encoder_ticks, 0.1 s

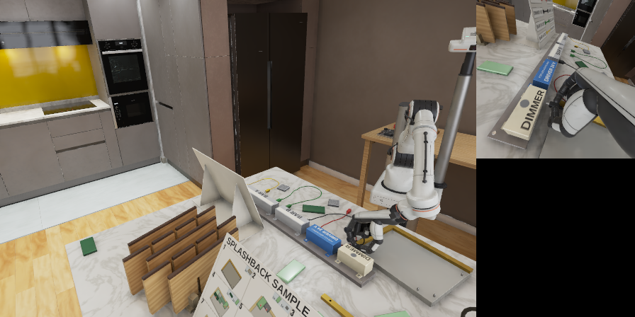R joints -13 34 91 -68 84 128, 684 -29 34, 32 -13 -94, -37 -93 0, 1, tips 23 50 155, 26 79 157, 9 64 88, -15 62 78, -32 60 71. Torso joints 491. Base. Camera 1623 164 795, -72 -57 -40, -60 80 -4
1897,2429,3085,1275,3005,3504,1,23,50,155,26,79,157,9,64,88,-15,62,78,-32,60,71,491,0,0,2048

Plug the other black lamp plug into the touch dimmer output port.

1897,2429,3085,1275,3005,3504,0,25,62,150,28,67,151,9,64,89,-15,62,79,-31,60,71,491,0,0,2048
